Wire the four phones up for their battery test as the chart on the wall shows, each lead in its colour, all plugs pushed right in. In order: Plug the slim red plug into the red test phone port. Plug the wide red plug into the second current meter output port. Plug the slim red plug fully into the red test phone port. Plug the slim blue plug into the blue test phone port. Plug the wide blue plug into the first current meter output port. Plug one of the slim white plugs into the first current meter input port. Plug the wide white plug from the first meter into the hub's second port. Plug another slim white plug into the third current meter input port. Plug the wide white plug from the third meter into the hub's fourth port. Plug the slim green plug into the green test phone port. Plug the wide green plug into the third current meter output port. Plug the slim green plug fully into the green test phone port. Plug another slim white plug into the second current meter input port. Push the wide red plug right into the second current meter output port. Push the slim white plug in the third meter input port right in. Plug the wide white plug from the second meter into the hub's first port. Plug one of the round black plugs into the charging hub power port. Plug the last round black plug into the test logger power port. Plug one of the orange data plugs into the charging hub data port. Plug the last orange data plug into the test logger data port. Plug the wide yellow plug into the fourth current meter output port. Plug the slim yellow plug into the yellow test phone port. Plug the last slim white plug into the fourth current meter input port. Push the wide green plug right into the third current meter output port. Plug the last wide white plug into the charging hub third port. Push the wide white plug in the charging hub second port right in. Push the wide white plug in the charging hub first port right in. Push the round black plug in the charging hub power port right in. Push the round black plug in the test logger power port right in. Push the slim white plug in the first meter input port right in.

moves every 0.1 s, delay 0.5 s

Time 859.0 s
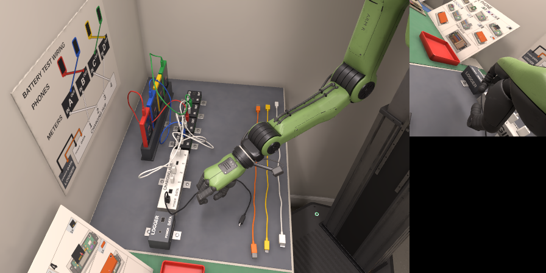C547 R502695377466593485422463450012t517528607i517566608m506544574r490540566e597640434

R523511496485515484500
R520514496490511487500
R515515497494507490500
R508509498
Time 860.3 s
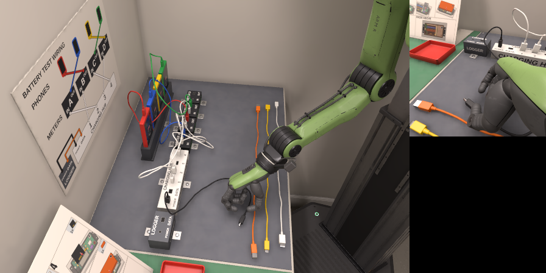C547 R523703373498585447400500504012t517528607i517566608m506544574r490540566e608639434

R501504496500499500500
R500505497
R500506499
R500505500
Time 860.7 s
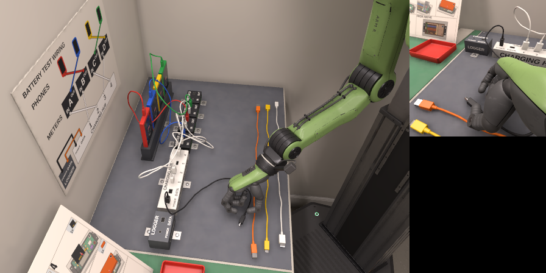C547 R523704372498584446400500504012t517528607i517566608m506544574r490540566e608639433

R500505500
R500505500
R500506500
R500506500
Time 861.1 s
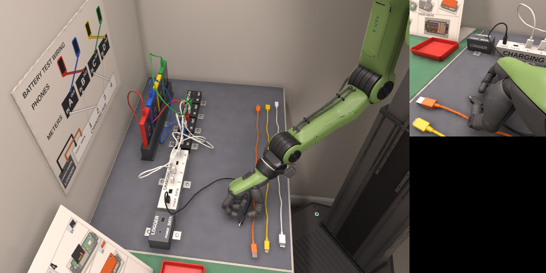C547 R523706370499585447400500503012t517528607i517566608m506544574r490540566e607639432

R500504501
R500500500
hold
hold
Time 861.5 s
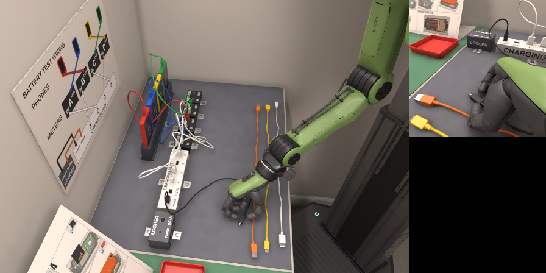C547 R523708370498584446400500503012t517528607i517566608m506544574r490540566e606639432

hold
hold
hold
Rt500504500i500496500
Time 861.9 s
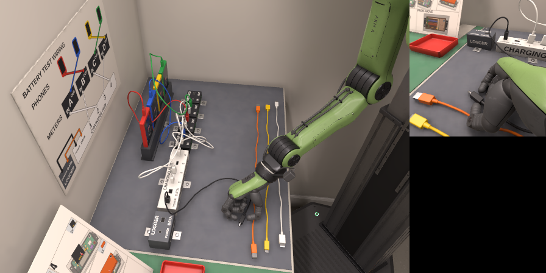C547 R523709370498584446400500503012t518528607i518566608m506544574r490540566e605639431

Rt500505500i500495500
Ri501495500
Ri501495500
Ri501495500
Rt500502500i500495500
Rt500503500i500494500
